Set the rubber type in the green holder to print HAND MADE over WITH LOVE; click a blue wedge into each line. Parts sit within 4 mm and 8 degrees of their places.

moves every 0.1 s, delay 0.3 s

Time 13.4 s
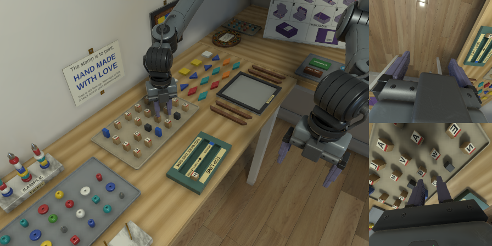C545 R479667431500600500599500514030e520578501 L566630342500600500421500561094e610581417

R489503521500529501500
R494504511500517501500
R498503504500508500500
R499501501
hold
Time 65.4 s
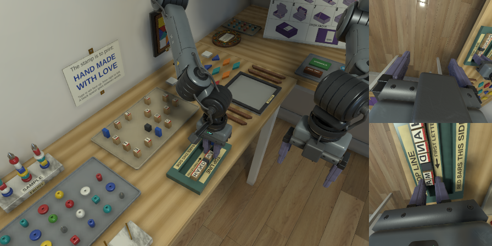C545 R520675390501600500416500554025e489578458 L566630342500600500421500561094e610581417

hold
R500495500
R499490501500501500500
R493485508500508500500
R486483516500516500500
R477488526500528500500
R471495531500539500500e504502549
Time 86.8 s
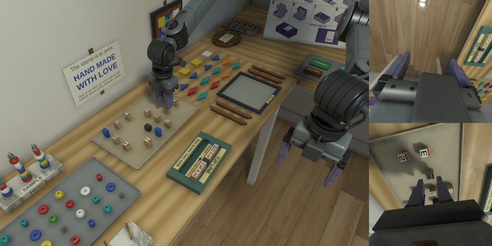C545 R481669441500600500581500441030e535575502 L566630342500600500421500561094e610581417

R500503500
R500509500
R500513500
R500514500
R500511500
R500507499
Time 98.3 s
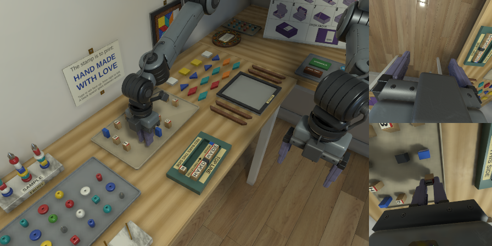C545 R467673401500600500581500442019e513583471 L566630342500600500421500561094e610581417

R518488488500454500500
R520493486500451500500
R521497485500450500500
R522499486500450500500
R522499485500450499500
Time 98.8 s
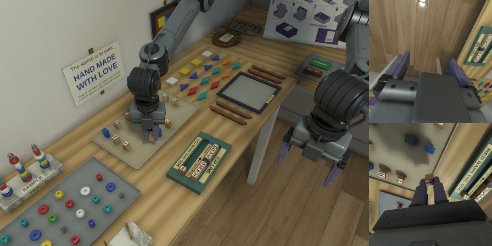C545 R474664396500600500600500506019e510583475 L566630342500600500421500561094e610581417

R522500485500450499500
R522500485500450500500
R522500486500451500500e486497485
R522500486500451499500
R522501486500450499500
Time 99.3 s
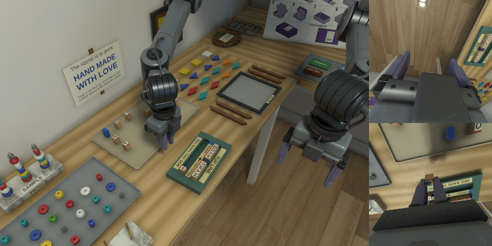C545 R486663388500600500552500585019e501582472 L566630342500600500421500561094e611581417

R518501487500450500500
R516502489500451500500
R513503492500454500500
R509504494500459499500
R505504497500471499500
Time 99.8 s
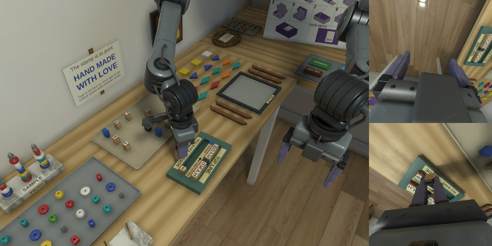C545 R497664381500600500460500592019e491579461 L566630342500600500421500561094e611581417

R502503499500482500500e496497494
R501502500500492500500
R501501500500498500500
hold
hold
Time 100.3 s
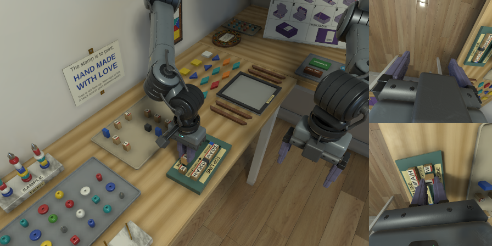C545 R501666379500600500416500555019e484575453 L566630342500600500421500561094e611581417

R500506500
R500511500
R500513500
R500512499
R500510499
R500509499
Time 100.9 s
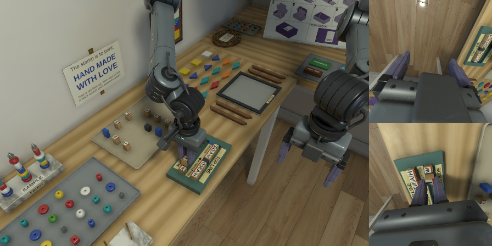C545 R501668379500600500416500554019e484575452 L566630342500600500421500561094e611581417

R500508500
R500506500
hold
hold
hold
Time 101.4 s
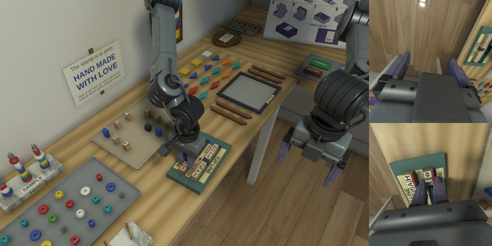C545 R501674378500600500416500554019e485574450 L566630342500600500421500561094e611581417

R500500500500500500511
hold
hold
hold
hold
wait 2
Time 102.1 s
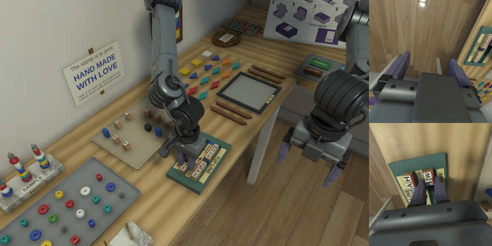C545 R501675378500600500416500554023e485574450 L566630342500600500421500561094e611581417

hold
R500498500
R499494500
R498489501500504500500
R497486502500509500500
R489487505500521500500
R478489507500533500500
R471494510501543500500e510508522
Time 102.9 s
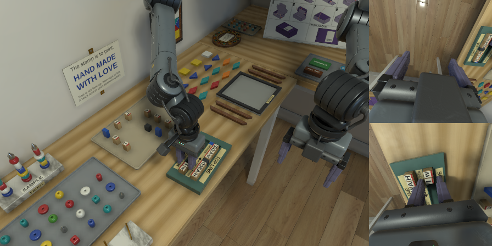C545 R500672378500600500417500556030e484575451 L566630342500600500421500561094e611581417

R470498511500549500500
R471500511500551500500
R468500511500552500500
R468500510500552500500
R469500511500552500500
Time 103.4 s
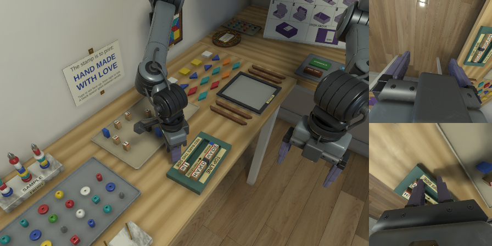C545 R490667382500600500460500592030e488578461 L566630342500600500421500561094e610581417

R470500511500552501500
R469500511500552501500
R469500511500552500500
R469500511500551500500
R471500510501551501500
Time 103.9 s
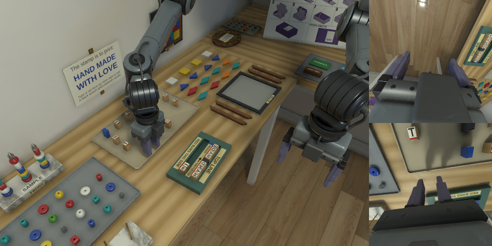C545 R472667389500600500564500577030e496581468 L566630342500600500421500561094e610581417

R473501509501551501500
R477501507500548501500
R482502506500543500500
R488503504500531500500
R494503502500519501500
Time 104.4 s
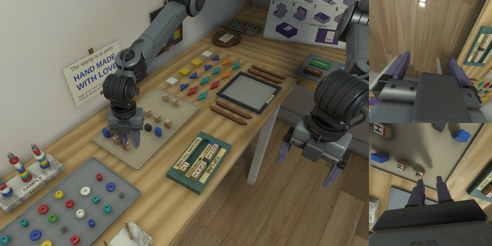C545 R455667395500600500599500489030e502582466 L566630342500600500421500561094e611581417

R497501501500509501500
hold
hold
hold
R500507500
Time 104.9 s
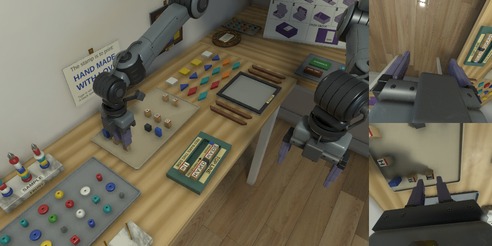C545 R450669397500600500581500441030e504582463 L566630342500600500421500561094e611581417

R500513500500499500500
R501514499
R500512499
R500509500
R500506501
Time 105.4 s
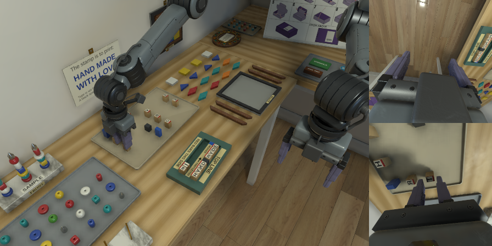C545 R450672397500600500581500441030e503581462 L566630342500600500421500561094e611581417

R500502500
hold
R500500500500500500482
R500500500
hold
hold
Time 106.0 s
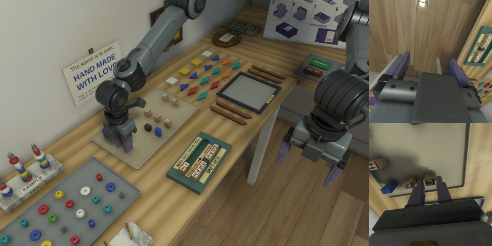C545 R450676397500600500581500442030e501581460 L566630342500600500421500561094e611581417

hold
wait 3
R500497500500500500492
R500493500
R500488500500497500500
R502483500500493500500
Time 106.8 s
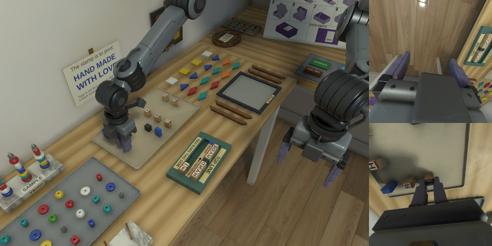C545 R450676397500600500581500442019e501581460 L566630342500600500421500561094e611581417

R509479498500482500500
R517478495500470500500
R525484493500459500500
R530491492500451500500
R533497491501447500500e499501508
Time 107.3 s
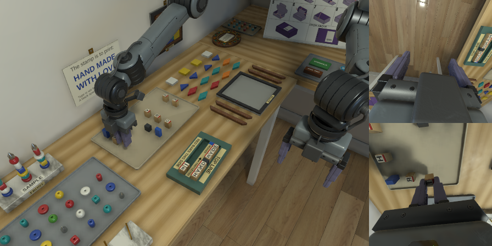C545 R451668397500600500589500453019e503582464 L566630342500600500421500561094e610581417

R534499490500447499500e497500504
R535500490500448499500
R533500492500448500500
R533500491500447499500
R533500490500448499500
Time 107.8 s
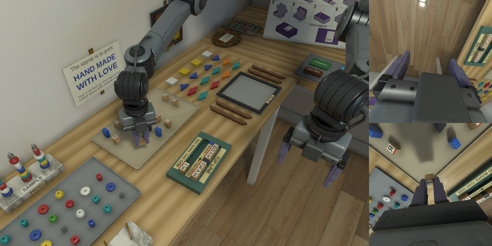C545 R468663392500600500591500542019e503582470 L566630342500600500421500561094e610581417

R533501490500448500500
R534501491500448500500
R533500491500448499500
R531501491500448499500e488495481
R525503493500451500500
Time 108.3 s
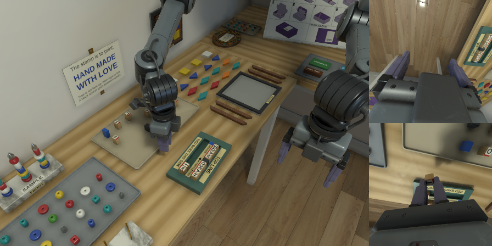C545 R486663387499600500513500599019e495581468 L566630342500600500421500561094e611581417

R520504495500456500500
R511505497501468499500
R506505498501481499500
R503503499500491500500
hold
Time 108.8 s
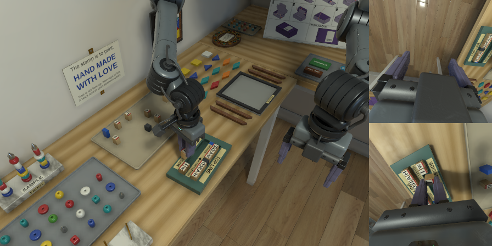C545 R500664383499600500433500574019e486577459 L566630342500600500421500561094e611581417

hold
R500505500
R501511500
R501513499
R500512499
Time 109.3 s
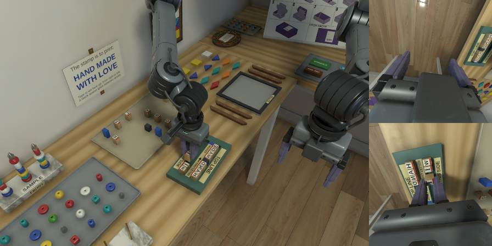C545 R503666382500600500416500554019e484576456 L566630342500600500421500561094e610581417

R499510500
R499509500
R499508500
R500506499
R500503500
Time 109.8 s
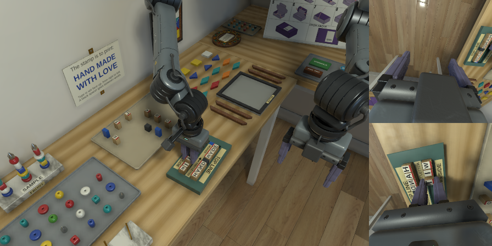C545 R503672382500600500416500554019e484576454 L566630342500600500421500561094e610581417

hold
hold
R500500500500500500511
hold
hold
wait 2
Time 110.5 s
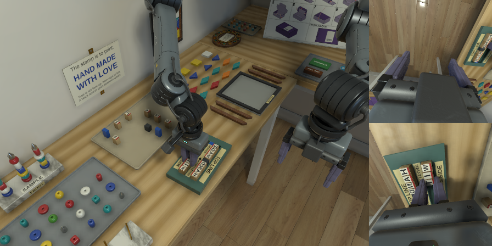C545 R503675382500600500416500554019e485575453 L566630342500600500421500561094e610581417

hold
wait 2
R500496500
R499491501500501500500
R494486504500506500500
R488483508500513499500
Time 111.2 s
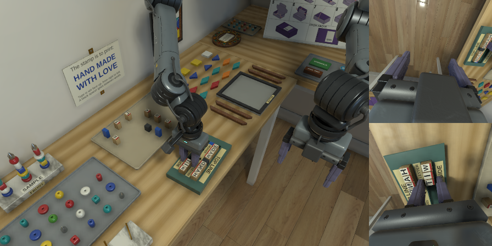C545 R503675382500600500416500554030e485575453 L566630342500600500421500561094e610581417

R477487513500525500500e502506526
R468494519500536500500e506507532
R465498523500545500500
R464499522500549500500
R464500521500551500500
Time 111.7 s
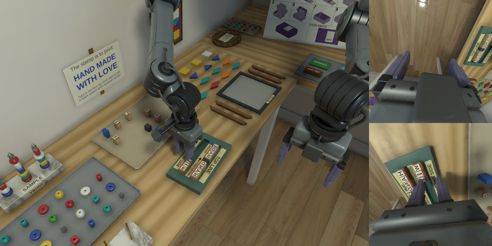C545 R497668385500600500429500571030e484577461 L566630341500600500421500561094e610581417

R464501521500551500500
R465501522500551500500
R465500522501551501500e522504514
R465500522501551501500
R465500521500550500500
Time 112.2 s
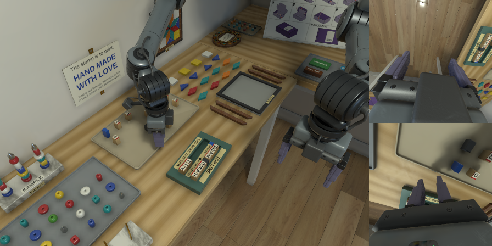C545 R478667397501600499514501599030e491580476 L566630342500600500421500561094e610581417

R463500521500550501500
R464500521500550501500
R465500521500551500500
R466500521500550500500
R469501518500547501500
